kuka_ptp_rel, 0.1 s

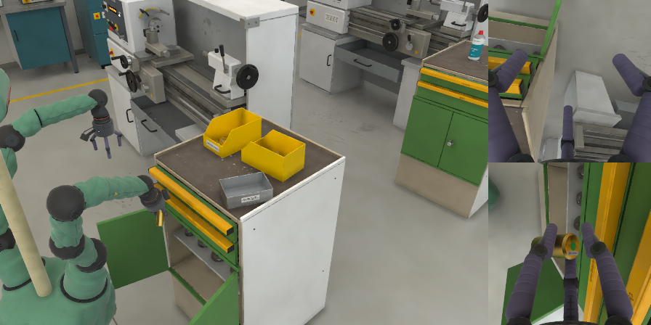R joints 23 -36 16 134 -9 31 66, 330 -330 589, 49 1 -87, 87 2 49, 34. L joints -37 32 1 68 -16 92 39, 492 -55 740, 0 0 -100, 0 100 0, 102. Torso joints 13. Camera -917 -927 1707, 82 17 -55, 19 -98 -1

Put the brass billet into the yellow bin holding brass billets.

R: PTP_REL {A1 -2.81, A2 -2.21, A3 0.17, A4 0.33, A5 -4.78, A6 -0.59, A7 9.07}
R: GRIP(0.0)
